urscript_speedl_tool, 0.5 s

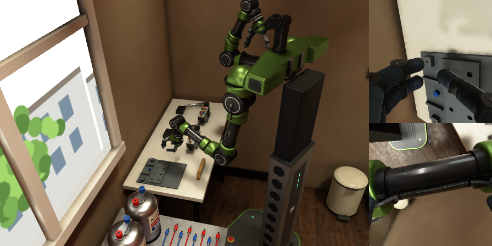R 372 710 1704, 0 100 0, -71 0 71, 126, tips 0 -75 146, 12 74 147, -12 74 147. L -180 1292 1568, -59 76 28, 65 65 -39, 15, tips 0 17 146, 12 -16 147, -12 -15 147. Base. Camera 2261, -3 58 82, 100 5 0

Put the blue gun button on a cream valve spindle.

speedl(in_tool([0.000, 0.000, 0.000, 0.00, 0.00, 0.00]), a=5) # right
rq_move(0) # right
set_thumb([0.000, 0.000, 0.000]) # right
set_index([0.000, 0.000, 0.000]) # right
set_middle([0.000, 0.000, 0.000]) # right
speedl(in_tool([-0.083, 0.007, 0.058, -0.21, 0.07, 0.67]), a=5) # left
rq_move(226) # left
set_thumb([0.000, 0.000, 0.000]) # left
set_index([0.000, 0.000, 0.000]) # left
set_middle([0.000, 0.000, 0.000]) # left
set_base([0.000, 0.000, 0.000])
